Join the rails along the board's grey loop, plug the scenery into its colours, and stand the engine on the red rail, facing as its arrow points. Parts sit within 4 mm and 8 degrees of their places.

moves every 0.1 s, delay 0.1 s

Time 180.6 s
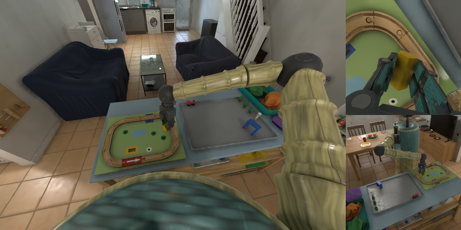C547 R491638364499600501570501429034e606545350

R454499471500515500500e454496515
R454499472500515500500e453499514
R453499471499515500500e451498512
R453500471499515501500e451498510
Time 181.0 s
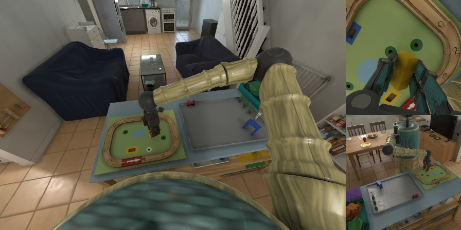C547 R468638350500600501550501414034e585543357

R453500471500515501500e450499508
R455501473500514500500e449499506
R458503474500513500500e452502504
R464507479500511501500
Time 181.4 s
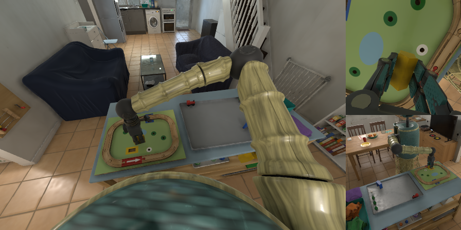C547 R449638338500600501530501405034e563542360

R472510483500509501500
R483511489499505501500
R492511494500502500500
R498507499500501500500
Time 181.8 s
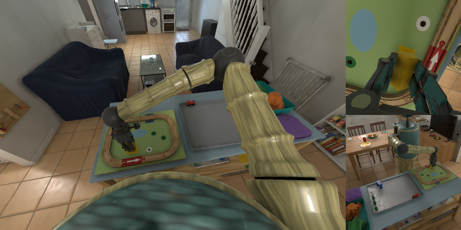C547 R438642332500600501520501402034e548544361

R499502500
hold
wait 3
R501499500
hold
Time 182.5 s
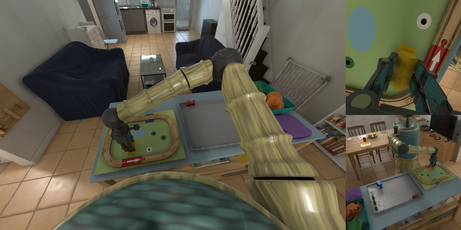C547 R438644332500600501519501402034e547545361

hold
hold
R500506499500501500500e499506501
R500511499e499510502
